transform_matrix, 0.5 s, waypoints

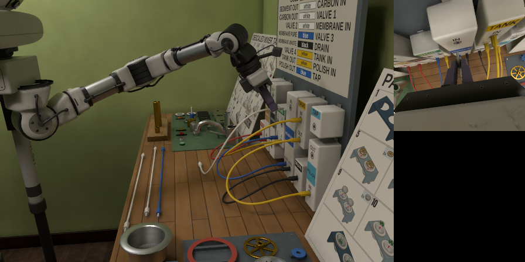R 926 -34 266, 50 1 -86, 1 -100 0, 11. Base. Camera 659 -950 505, 5 95 -31, 100 -6 -4
matrix: 0.864 0.005 0.504 0.926 0.003 -1.000 0.005 -0.034 0.504 -0.003 -0.864 0.266; gripper: 0.011
base: 0.000 0.000 0.000

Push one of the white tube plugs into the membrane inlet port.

matrix: 0.862 0.002 0.507 0.929 0.000 -1.000 0.004 -0.035 0.507 -0.003 -0.862 0.265; gripper: 0.000
